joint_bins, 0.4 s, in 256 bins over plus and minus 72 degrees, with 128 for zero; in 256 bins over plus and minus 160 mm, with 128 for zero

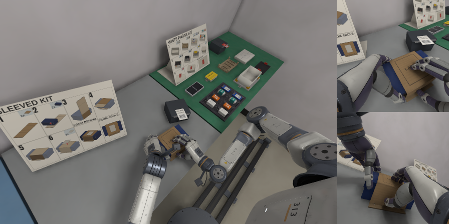R joints 38 48 -102 121 -50 -94 126, 447 -175 56, 73 6 -69, 66 -32 67, 61, tips 15 9 124, 21 84 126, 4 85 125, -12 86 121, -27 81 109. L joints 41 16 -67 94 33 -51 60, 501 -127 55, -17 -49 -85, -95 33 1, 96, tips 15 15 121, 21 -110 122, 4 -109 124, -13 -110 120, -28 -107 100. Torso joints 783. Base. Camera 358 177 789, 28 -53 -80, -77 -62 15

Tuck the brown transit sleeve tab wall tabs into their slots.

128 128 128 128 128 128 127 153 128 128 128 128 128 128 128 128 128 128 128 128 128 128 128 128 128 128 128 128 128 128 251 128 128 128 128 130 128 128 128 128 128 128 128 128 128 128 128 128 128 128
